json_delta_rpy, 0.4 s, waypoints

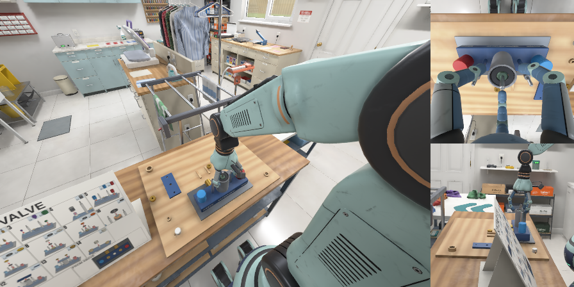R 295 -35 151, 1 -1 -100, 50 86 0, 65, tips 0 -40 146, 35 20 146, -35 20 146. Base. Camera 43 165 634, 60 -39 -69, -55 -84 0

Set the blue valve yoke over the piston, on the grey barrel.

{"arm": {"position": {"x": 7.3, "y": 5.5, "z": 44.0}, "rotation": {"roll": 0.0, "pitch": 0.0, "yaw": 0.5}, "grip": 0.67, "thumb": {"thumb_x": 0.0, "thumb_y": -19.0, "thumb_z": 0.0}, "index": {"index_x": 16.0, "index_y": 9.0, "index_z": 0.0}, "middle": {"middle_x": -16.0, "middle_y": 9.0, "middle_z": 0.0}}, "base": {"forward": -0.1, "left": 0.2, "turn_left": 0.0}}
